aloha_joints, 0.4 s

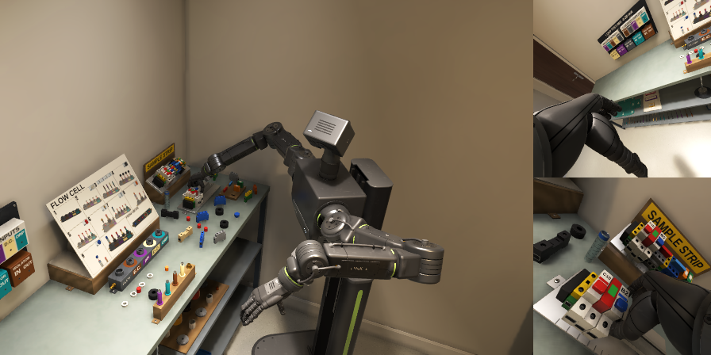R joints 99 89 -129 89 53 -33 61, 444 -586 58, 1 -1 -100, 84 -54 1, 25, tips 11 13 104, 11 63 105, 6 38 53, -9 36 47, -18 35 43. L joints 51 121 -41 118 109 -57 7, 360 467 351, 0 0 -100, -100 0 0, 81, tips 13 10 103, 18 -89 104, 3 -90 105, -11 -90 102, -24 -88 86. Torso joints 731. Base. Camera 589 1232 1193, -22 -84 -49, -97 21 8
[0.898, 2.109, -0.707, 2.060, 1.903, -0.998, 0.131, 1.00, 0.013, 0.010, 0.103, 0.018, -0.089, 0.104, 0.003, -0.090, 0.105, -0.011, -0.090, 0.102, -0.024, -0.088, 0.086, 1.735, 1.548, -2.258, 1.559, 0.919, -0.576, 1.057, 0.31, 0.011, 0.013, 0.104, 0.011, 0.063, 0.105, 0.006, 0.038, 0.053, -0.009, 0.036, 0.047, -0.018, 0.035, 0.043, 0.731, 0.000, 0.000, 0.000]

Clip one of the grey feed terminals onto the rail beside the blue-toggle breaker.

[0.886, 2.102, -0.687, 2.061, 1.896, -1.006, 0.145, 1.00, 0.013, 0.010, 0.103, 0.018, -0.089, 0.104, 0.003, -0.090, 0.105, -0.011, -0.090, 0.102, -0.024, -0.088, 0.086, 1.692, 1.509, -2.286, 1.515, 0.902, -0.520, 1.112, 0.11, 0.017, 0.056, 0.087, 0.019, 0.023, 0.087, 0.006, 0.038, 0.053, -0.009, 0.037, 0.047, -0.018, 0.035, 0.043, 0.730, 0.000, 0.000, 0.000]
